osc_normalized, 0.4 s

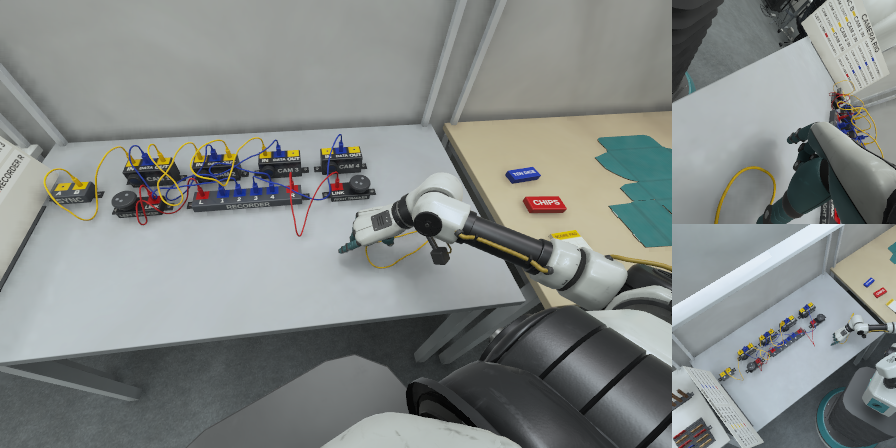R 373 -296 824, 25 -8 -97, 31 95 0, 72, tips 15 -12 123, 15 106 124, 6 44 75, -10 40 66, -22 39 60. Base. Head -29 50. Camera 87 -42 1402, 52 -31 -80, -48 -88 3

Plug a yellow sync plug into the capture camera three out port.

[0.035, -0.137, 0.058, -0.158, 0.019, -0.198, 0.02, -0.002, 0.108, 0.006, 0.000, -0.120, 0.008, 0.000, 0.000, 0.000, 0.000, 0.000, 0.000, 0.000, 0.000, 0.000, 0.000, 0.000, 0.000, 0.000, 0.000]
